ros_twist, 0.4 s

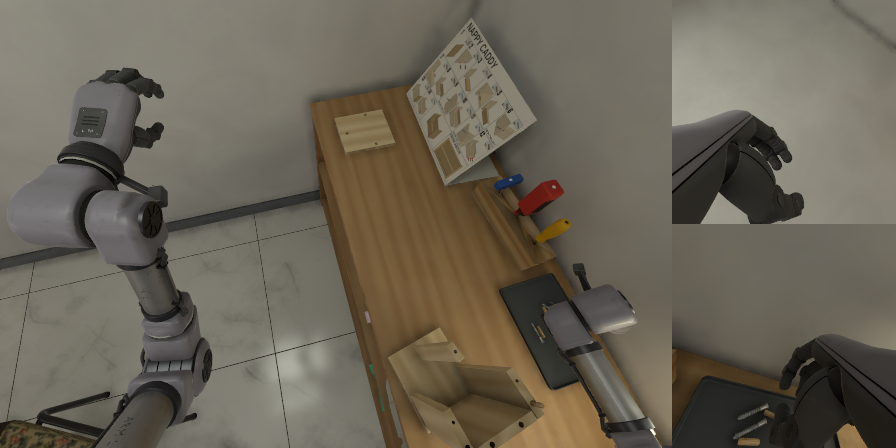R 326 -594 873, 9 -3 -100, -4 -100 3, 7, tips 15 31 108, 22 61 110, 5 44 74, -11 40 66, -27 37 59. L 581 294 1250, 74 4 -67, -67 9 -73, 36, tips 15 -21 124, 23 -73 125, 5 -72 125, -13 -73 122, -33 -73 109. Base. Head 0 66. Camera 220 0 1608, 41 0 -91, 0 -100 0

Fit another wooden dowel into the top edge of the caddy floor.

right_twist: {linear: {x: -0.090, y: -0.038, z: -0.100}, angular: {x: 0.09, y: 0.18, z: -0.34}}
right_gripper: {position: 0.007}
right_thumb: {thumb_x: 0.000, thumb_y: 0.000, thumb_z: 0.000}
right_index: {index_x: 0.000, index_y: 0.000, index_z: 0.000}
right_middle: {middle_x: 0.000, middle_y: 0.000, middle_z: 0.000}
right_ring: {ring_x: 0.000, ring_y: 0.000, ring_z: 0.000}
right_little: {little_x: 0.000, little_y: 0.000, little_z: 0.000}
left_twist: {linear: {x: 0.000, y: 0.000, z: 0.000}, angular: {x: 0.00, y: 0.00, z: 0.00}}
left_gripper: {position: 0.036}
left_thumb: {thumb_x: 0.000, thumb_y: 0.000, thumb_z: 0.000}
left_index: {index_x: 0.000, index_y: 0.000, index_z: 0.000}
left_middle: {middle_x: 0.000, middle_y: 0.000, middle_z: 0.000}
left_ring: {ring_x: 0.000, ring_y: 0.000, ring_z: 0.000}
left_little: {little_x: 0.000, little_y: 0.000, little_z: 0.000}
cmd_vel: {linear: {x: 0.000, y: 0.000}, angular: {z: 0.000}}
head: {pan: 0.00, tilt: 0.00}
